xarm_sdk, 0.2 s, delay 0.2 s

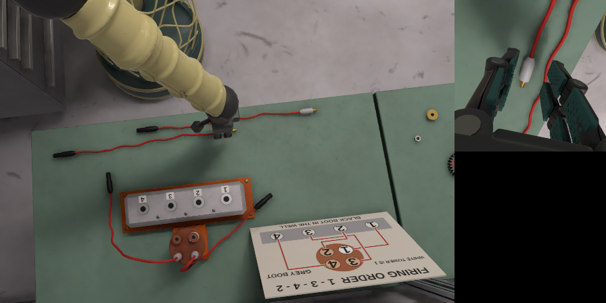R 641 -406 72, -1 -1 -100, -59 81 0, 38. Camera 779 -642 1175, -8 16 -98, 89 45 0
arm.set_servo_cartesian([640.9, -406.5, 71.8, -179.8, -0.6, -143.8])
arm.set_gripper_position(288)

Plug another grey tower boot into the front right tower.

arm.set_servo_cartesian([641.0, -406.5, 66.7, -179.9, -0.6, -143.8])
